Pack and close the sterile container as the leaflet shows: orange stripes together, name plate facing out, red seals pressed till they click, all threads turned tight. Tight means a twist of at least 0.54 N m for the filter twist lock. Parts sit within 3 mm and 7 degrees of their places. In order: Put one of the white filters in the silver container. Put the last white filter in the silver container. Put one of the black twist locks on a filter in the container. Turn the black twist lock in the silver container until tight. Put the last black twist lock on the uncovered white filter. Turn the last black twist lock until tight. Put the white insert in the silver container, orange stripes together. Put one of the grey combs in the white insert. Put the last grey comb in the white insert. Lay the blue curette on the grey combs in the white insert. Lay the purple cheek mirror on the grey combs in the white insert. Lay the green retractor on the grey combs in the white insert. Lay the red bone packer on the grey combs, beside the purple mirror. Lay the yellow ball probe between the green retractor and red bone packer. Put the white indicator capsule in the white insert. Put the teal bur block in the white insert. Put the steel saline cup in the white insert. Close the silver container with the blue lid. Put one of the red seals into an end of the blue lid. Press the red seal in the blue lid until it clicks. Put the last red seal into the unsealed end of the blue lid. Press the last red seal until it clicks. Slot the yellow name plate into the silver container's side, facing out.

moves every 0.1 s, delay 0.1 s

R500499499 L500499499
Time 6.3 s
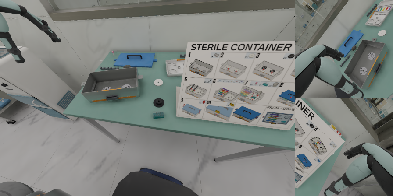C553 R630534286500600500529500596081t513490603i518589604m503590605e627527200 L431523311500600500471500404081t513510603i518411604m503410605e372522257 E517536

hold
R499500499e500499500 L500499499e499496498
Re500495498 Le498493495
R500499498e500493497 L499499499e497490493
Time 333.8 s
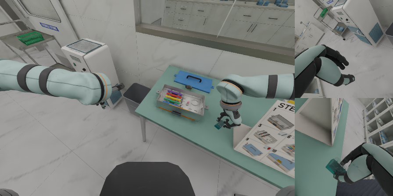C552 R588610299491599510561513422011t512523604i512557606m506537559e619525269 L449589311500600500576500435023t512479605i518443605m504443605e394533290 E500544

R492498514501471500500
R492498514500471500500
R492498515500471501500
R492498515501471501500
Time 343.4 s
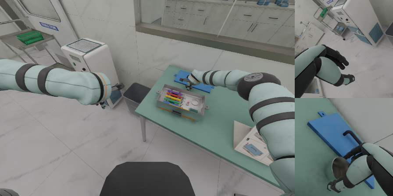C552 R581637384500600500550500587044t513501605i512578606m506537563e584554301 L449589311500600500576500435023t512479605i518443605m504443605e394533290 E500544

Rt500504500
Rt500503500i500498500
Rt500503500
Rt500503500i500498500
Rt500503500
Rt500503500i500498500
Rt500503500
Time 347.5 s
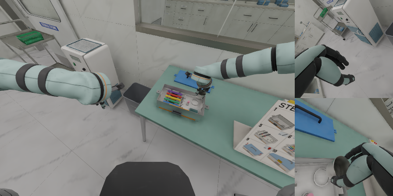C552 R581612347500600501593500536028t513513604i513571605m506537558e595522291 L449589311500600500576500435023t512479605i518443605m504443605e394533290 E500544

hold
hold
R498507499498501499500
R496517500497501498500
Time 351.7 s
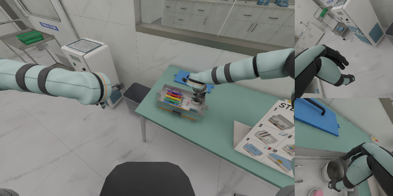C552 R580621347502600498594499535039t513504604i513575605m506537562e592528295 L449589311500600500576500435023t512479605i518443605m504443605e394533290 E500544

R500497499
hold
R500498499
hold
Rt500498500i500502500m500500504
Rt500494500i502507500m499501517
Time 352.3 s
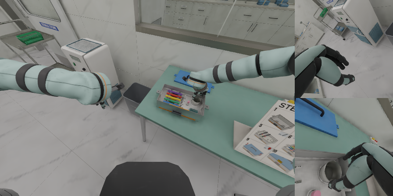C552 R580620347502600498594499535039t513504604i513575605m506537562e592527295 L449589311500600500576500435023t512479605i518443605m504443605e394533290 E500544

Rt500489500i504510500m498519535
Rt500488499i504510499m498546537
Ri503507499m499545524
Rm500530508
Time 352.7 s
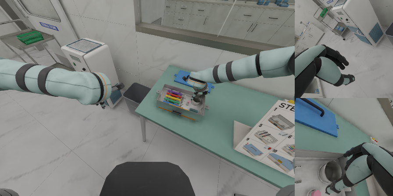C552 R580620347502600498594499535064t512493604i516585605m503555598e592527295 L449589311500600500576500435023t512479605i518443605m504443605e394533290 E500544

Rm500516500
hold
R500497499t500502501i500497501m500499499
R500491499501500500500t500508501i500492501m500490499
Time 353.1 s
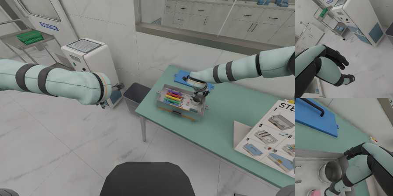C552 R580620347502600498594499535081t512490603i518589604m503588606e592527295 L449589311500600500576500435023t512479605i518443605m504443605e394533290 E500544

R500485499502500501500t500511501i500488501m500489500
R500483499t500511501m500488500
R500484499501500501500t500509500i500495498m500488500
Rt500505499i500494499m500488500
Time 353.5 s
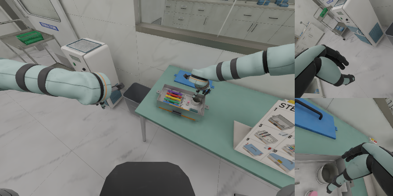C552 R580615347501600499594500535064t512500606i517576607m503576605e594524293 L449589311500600500576500435023t512479605i518443605m504443605e394533290 E500544

R500496499t500503499i500490500m500490500
Rt500508499i500489500m500495500
Rt500510500i500496500m500497500
Rt500509500i500496500
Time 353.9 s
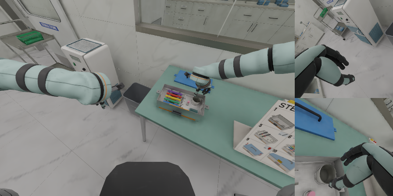C552 R580613347500600500594500535045t513507605i517566606m503564605e594522292 L449589311500600500576500435023t512479605i518443605m504443605e394533290 E500544

Rt500501500i500496500m500498500
Rt500501500i500498500m500499500
Rt500502500i500498500
Ri501500500
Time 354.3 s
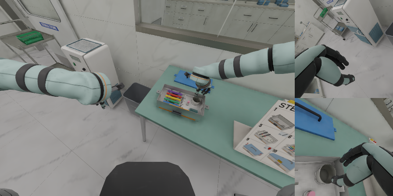C552 R580613347500600500594500535034t513515605i517562606m503562605e594522292 L449589311500600500576500435023t512479605i518443605m504443605e394533290 E500544

hold
Ri500501500
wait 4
B501497503
B503487512
B507473523
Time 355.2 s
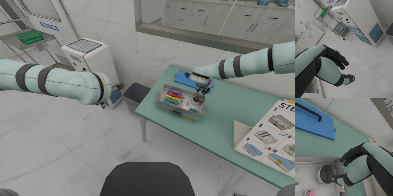C552 R580612347500600500594500535033t513516605i518562606m503562605e595523292 L449589311500600500576500435023t512479605i518443605m504443605e395533290 E500544

B511460534
B514451542
B515445546
B515445547
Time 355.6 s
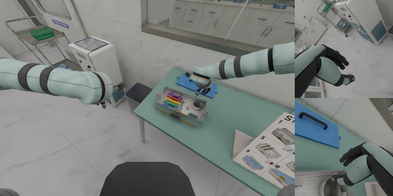C552 R581613347500600500594500535033t513516605i518562606m503562605e596523293 L450589311500600500576500435023t512479605i518443605m504443605e396533291 E500544

B515448545
B513455539
B509465530
B506478519
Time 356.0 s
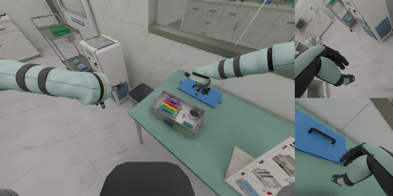C552 R580613347500600500594500535033t513516605i518562606m503562605e593523292 L448588311500600500576500435023t512479605i518443605m504443605e393533290 E500544

hold
hold
hold
hold
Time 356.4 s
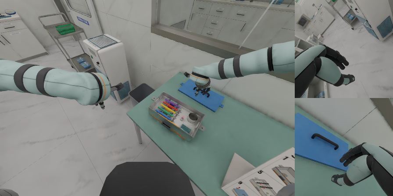C552 R579613346500600500594500535033t513516605i518562606m503562605e593522292 L448589311500600500576500435023t512479605i518443605m504443605e392533289 E500544

hold
hold
hold
hold
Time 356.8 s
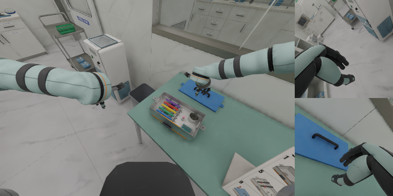C552 R580613347500600500594500535033t513516605i518562606m503562605e594523292 L449589311500600500576500435023t512479605i518443605m504443605e394533290 E500544

hold
R505501506500497500500
R513505514500494500500
R520508522500492500500
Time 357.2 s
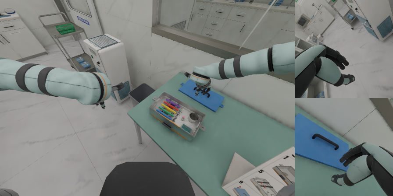C552 R581613348500600500593500537033t513516605i518562606m503562605e595523292 L449589311500600500576500435023t512479605i518443605m504443605e394533290 E500544

R525511528501490500500
R528512532501488500500
R529513533501487500500
R528514531501487500500
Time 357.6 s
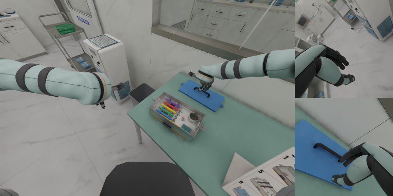C552 R591618360500600499587500550033t513516605i518562606m503562605e597530293 L449589311500600500576500435023t512479605i518443605m504443605e394533290 E500544

R524514527501489500500
R517514519501492500500
R509513510
R504506503501498500500
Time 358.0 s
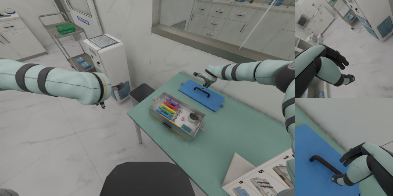C552 R602625372500600499577501563033t513516605i518562606m503562605e597541295 L449589311500600500576500435023t512479605i518443605m504443605e394533290 E500544

hold
hold
R499498499
R499500499
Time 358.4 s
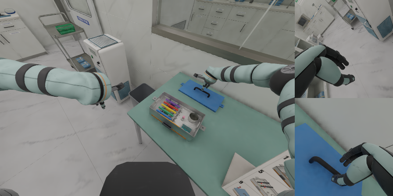C552 R603627373500600500576500565033t513516605i518562606m503562605e597543295 L449589311500600500576500435023t512479605i518443605m504443605e394533290 E500544

R500508500501500500500
R500516500
R500516499
R500513499
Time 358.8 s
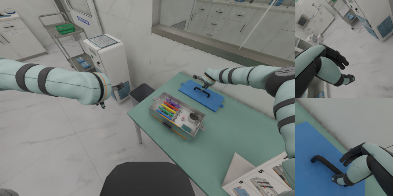C552 R603632373500600500576500565033t513516605i518562606m503562605e596546296 L449589311500600500576500435023t512479605i518443605m504443605e394533290 E500544

R499510499
R500507498
R500503498
hold
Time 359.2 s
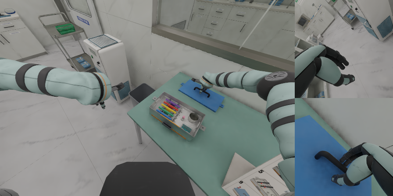C552 R603637373500600500576500565033t513516605i518562606m503562605e594550296 L449589311500600500576500435023t512479605i518443605m504443605e394533290 E500544

R499498499
Rt500504500i500496500m500497500
Rt500506500i500494500m500495500
Rt500506500i500494500m500495500
Rt500506500i500494500m500495500
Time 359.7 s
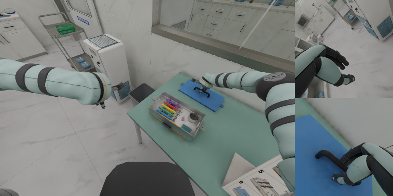C552 R603637374500600500576500565028t513519605i518559606m503559605e594551297 L449589311500600500576500435023t512479605i518443605m504443605e394533290 E500544

Rt500505500i500494500m500495500
Rt500505500i500494500m500495500
Rt500505500i500494500m500495500
Rt500506500i500493500m500495500
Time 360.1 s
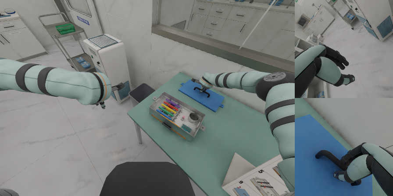C552 R603637374500600500576500565014t513525605i518552606m503553605e594551297 L449589311500600500576500435023t512479605i518443605m504443605e394533290 E500544

Rt500506500i500493500m500495500
Rt500506500i500493500m500495500
Rt500506500m500494500
Rt500503499m500499500
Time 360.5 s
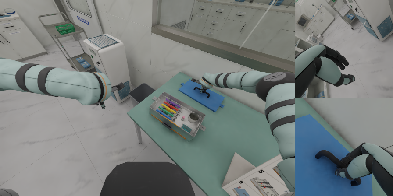C552 R603637374500600500576500565002t513531605i518544606m503547606e594551297 L449589311500600500576500435023t512479605i518443605m504443605e394533290 E500544

Rt501508497i499495499m500499499
Rt501512495i499492497m500499498
Rt501514494i499490496m500498498
Rt501512495
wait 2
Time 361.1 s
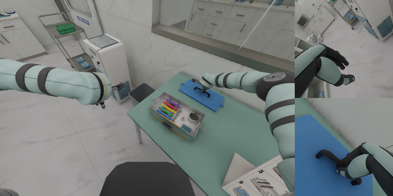C552 R603638373500600500576500565000t513534604i518543605m503543603e594551296 L449589311500600500576500435023t512479605i518443605m504443605e394533290 E500544

R499496498
hold
hold
R500485498
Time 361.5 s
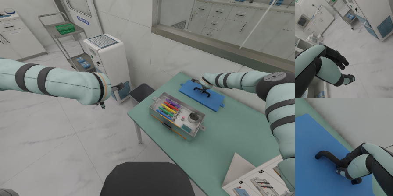C552 R603638373500600500576500565000t512534604i518542605m503543603e594551296 L449589311500600500576500435023t512479605i518443605m504443605e394533289 E500544

R500472498
R499463498
R498456498
R497454496
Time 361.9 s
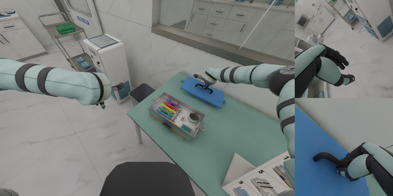C552 R603626373500600501576500565000t511534604i518542605m503543604e596543295 L449589311500600500576500435023t512479605i518443605m504443605e394533289 E500544

R493457493t504511496m500498499
R484466486
R475475479m500499500
R470483474500499500500
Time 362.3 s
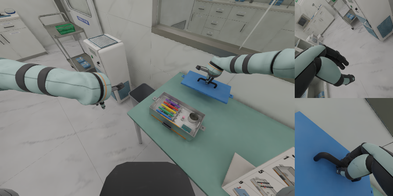C552 R598610369500600501576499565000t512534604i518542605m503542603e599531291 L449589311500600500576500435023t512479605i518443605m504443605e394533290 E500544

R468490472
R467494472499499500500
R467497472499498500500
R467498472
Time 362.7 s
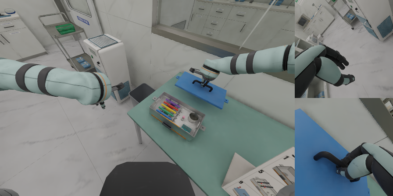C552 R584607358500600501575499566000t512534604i518542605m503543604e600523288 L449589311500600500576500435023t512479605i518443605m504443605e394533290 E500544

R467498472499499500500
R466498472499499500500
R466498472500498500500
R467498472
